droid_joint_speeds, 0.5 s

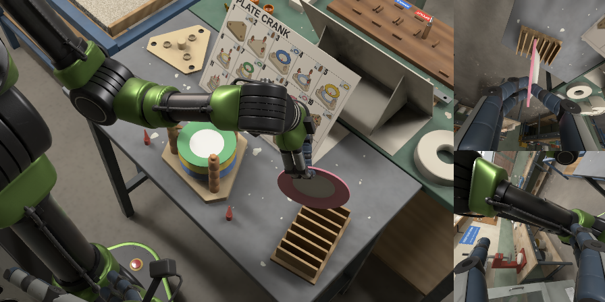R joints 57 8 128 20 115 -14, 122 -346 1420, -52 79 -32, 55 2 -84, 126, tips 0 -75 146, 12 74 147, -12 74 147. L joints -45 27 90 -37 -98 -87, 551 -171 1170, 24 -31 -92, 64 76 -9, 0, tips 0 8 144, 12 -6 146, -12 -6 147. Torso joints 835. Base. Camera 228 -602 2019, 19 51 -84, 94 -35 0

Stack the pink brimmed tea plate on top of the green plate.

[0.00, 0.00, 0.00, 0.00, 0.00, 0.00, 0.00, 0.000, 0.000, 0.000, 0.000, 0.000, 0.000, 0.000, 0.000, 0.000, 0.03, -0.34, 0.35, 0.01, -0.13, 0.70, 1.00, 0.000, 0.000, 0.000, 0.000, 0.000, 0.000, 0.000, 0.000, 0.000, 0.000, 0.000, 0.000, 0.000]
